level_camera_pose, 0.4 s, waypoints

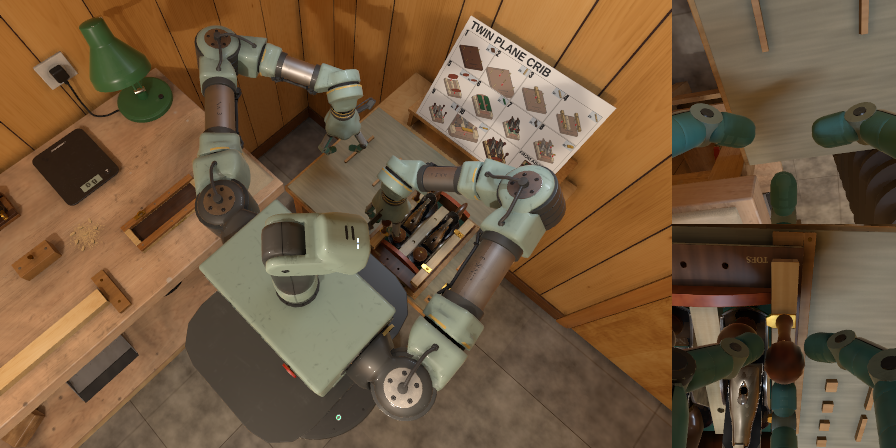R 133 1036 443, 0 100 0, -29 0 96, 31, tips 0 -24 147, 20 12 147, -21 12 147. L 16 1003 655, 0 100 0, 91 0 -41, 40, tips 0 28 133, 24 -14 132, -24 -14 133. Base. Camera 1153, 0 92 39, 100 0 0
R533759361500600500471500596031t500500500i500500500m500500500 L504751414500600500591500459040t500500500i500500500m500500500 B500500500

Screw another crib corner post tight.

R534759361500600500471500596020t500503499i496498499m503498499 Lm501501500
